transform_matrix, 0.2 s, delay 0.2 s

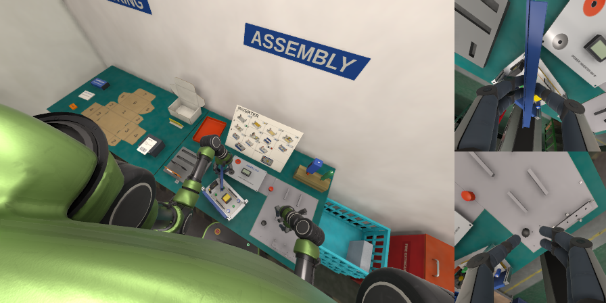R 283 -180 149, 1 0 -100, -73 -69 0, 30, tips 0 -24 145, 12 23 146, -12 23 147. L 415 179 146, -24 2 -97, 35 -93 -10, 8, tips 0 11 144, 12 -13 146, -12 -13 146. Base. Camera 93 24 1015, 45 18 -87, 36 -93 0
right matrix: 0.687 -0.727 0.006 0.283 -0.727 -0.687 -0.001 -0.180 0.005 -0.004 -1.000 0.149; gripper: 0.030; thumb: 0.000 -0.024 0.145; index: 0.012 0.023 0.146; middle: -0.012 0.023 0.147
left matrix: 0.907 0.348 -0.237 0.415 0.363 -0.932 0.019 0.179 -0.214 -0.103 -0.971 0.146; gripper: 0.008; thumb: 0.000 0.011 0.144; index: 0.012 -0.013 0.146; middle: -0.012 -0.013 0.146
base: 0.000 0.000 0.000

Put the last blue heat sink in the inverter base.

right matrix: 0.687 -0.727 0.007 0.283 -0.727 -0.687 -0.001 -0.180 0.005 -0.005 -1.000 0.149; gripper: 0.031; thumb: 0.000 -0.025 0.145
left matrix: 0.567 0.800 -0.197 0.393 0.799 -0.592 -0.105 0.116 -0.200 -0.098 -0.975 0.133; gripper: 0.000; thumb: 0.000 -0.012 0.132; index: 0.012 0.009 0.135; middle: -0.012 0.008 0.135
